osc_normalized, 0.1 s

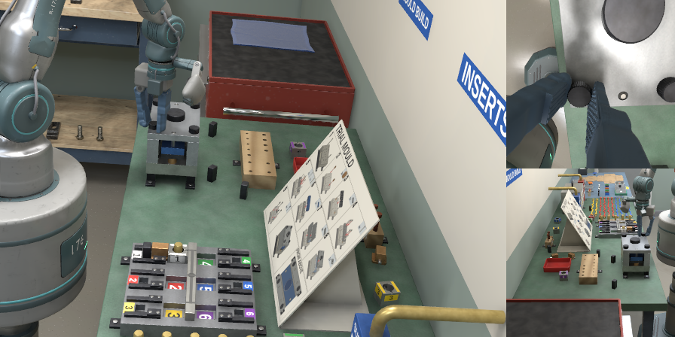R 238 345 155, 0 0 -100, 99 -11 0, 23. Base. Camera 658 -1260 967, -10 87 -48, 98 17 11

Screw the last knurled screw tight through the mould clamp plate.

[0.001, 0.000, -0.002, 0.000, 0.000, 0.000, 0.26, 0.000, 0.000, 0.000]
